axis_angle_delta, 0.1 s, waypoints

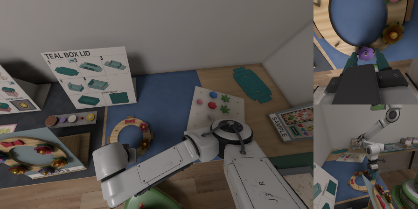R 417 325 31, 0 0 -100, 58 -82 0, 55. Base. Head 29 66. Camera 495 224 574, 36 20 -91, 48 -88 0

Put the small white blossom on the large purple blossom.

position: 0.1 -0.1 1.0; rotation: 0.46 0.01 -0.89 0.8; gripper: 5.2
base: 0.1 0.0 0.0
head: -0.4 -0.1
